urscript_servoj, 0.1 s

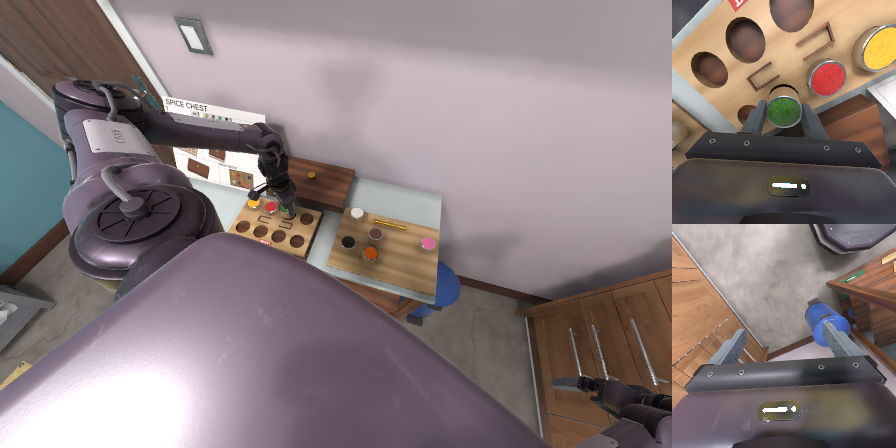R joints 0 4 28 104 11 -106 -39, 395 -429 104, 0 0 -100, 0 100 0, 110. L joints 80 84 -114 96 -56 -5 88, 352 480 70, 0 0 -100, 23 97 0, 49. Torso joints 830. Base. Head 40 58. Camera 107 45 726, 40 33 -85, 64 -77 0
servoj([0.0049, 0.0657, 0.4942, 1.8175, 0.1972, -1.8575, -0.6843]) # right
rq_move(0) # right
servoj([1.3883, 1.4713, -1.9811, 1.6838, -0.9808, -0.0873, 1.5317]) # left
rq_move(142) # left
set_torso([0.830])
set_base([0.000, 0.000, 0.0000])
set_head([0.6973, 1.0208])

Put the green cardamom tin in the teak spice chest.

servoj([1.3784, 1.4650, -1.9846, 1.6739, -0.9673, -0.0848, 1.5291]) # left
rq_move(165) # left
set_base([0.000, 0.000, -0.0002])
